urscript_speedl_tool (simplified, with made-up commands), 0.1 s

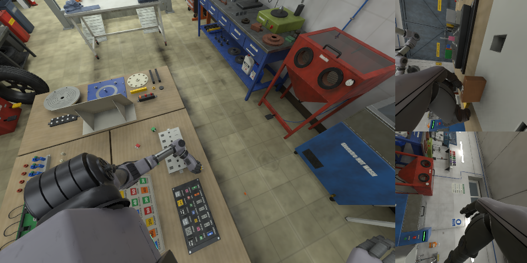R 507 494 -138, 95 30 -3, 19 -52 84, 96, tips 15 -12 123, 26 105 124, 5 106 125, -16 106 122, -40 102 103. L 13 907 226, 71 70 5, -21 14 97, 22, tips 14 -21 124, 23 -73 125, 5 -43 74, -11 -40 66, -27 -38 59. Base. Camera 1763, 0 87 49, 100 0 0

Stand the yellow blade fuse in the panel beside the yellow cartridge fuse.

right: speedl(in_tool([0.000, 0.000, 0.000, 0.00, 0.00, 0.00]), a=5)
right: rq_move(0)
right: set_thumb([0.000, 0.000, 0.000])
right: set_index([0.000, 0.000, 0.000])
right: set_middle([0.000, 0.000, 0.000])
right: set_ring([0.000, 0.000, 0.000])
right: set_little([0.000, 0.000, 0.000])
left: speedl(in_tool([0.011, -0.003, -0.002, 0.00, 0.00, 0.00]), a=5)
left: rq_move(186)
left: set_thumb([0.000, 0.000, 0.000])
left: set_index([0.000, 0.000, 0.000])
left: set_middle([0.000, 0.000, 0.000])
left: set_ring([0.000, 0.000, 0.000])
left: set_little([0.000, 0.000, 0.000])
set_base([0.000, 0.000, 0.00])
